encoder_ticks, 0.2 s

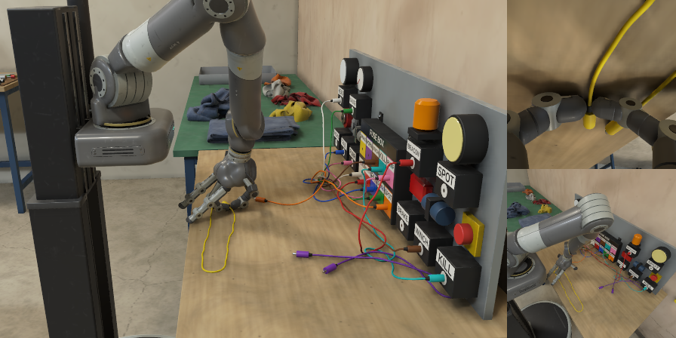R joints 47 55 47 144 -82 27 -145, 307 86 5, -17 28 -95, -92 -40 4, 4, tips 0 -17 157, 30 125 157, 0 10 160, -30 125 156. Torso joints 797. Base. Camera 294 -1254 573, 6 95 -32, 100 -7 -1
2584,2673,2582,3687,1120,2357,401,4,0,-17,157,30,125,157,0,10,160,-30,125,156,797,0,0,2048

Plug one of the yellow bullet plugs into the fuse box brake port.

2582,2677,2579,3686,1120,2359,400,0,0,-13,155,30,120,161,0,2,155,-30,120,161,797,0,0,2048
